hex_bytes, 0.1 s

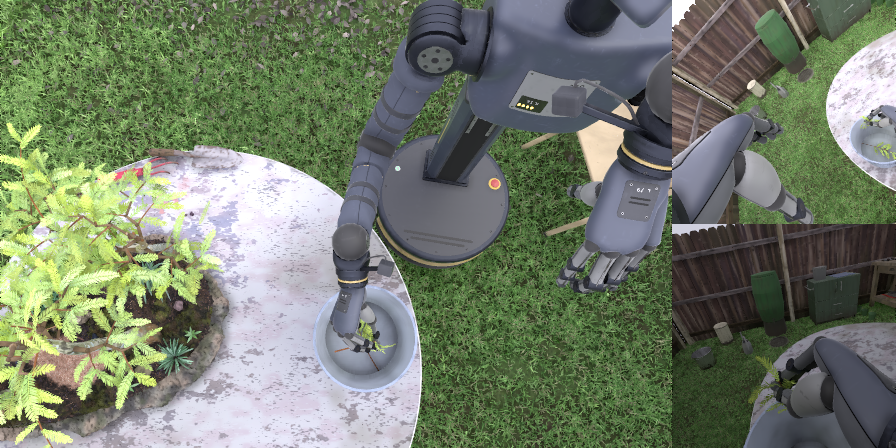R 67 1040 -11, 53 65 -55, -61 -17 -78, 0, tips 15 43 123, 23 48 125, 6 51 126, -10 43 56, -22 42 50. L 291 613 126, 0 100 0, 17 0 99, 96, tips 15 12 123, 21 -106 124, 4 -106 125, -13 -107 122, -28 -104 102. Camera 1429, -1 97 22, 100 1 0

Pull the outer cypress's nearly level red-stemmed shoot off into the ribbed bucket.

79C7F586A8657D683AFFF800800800800800800800800800800800800800800800800800800800800800000800800800800800800800800800800800800800800800
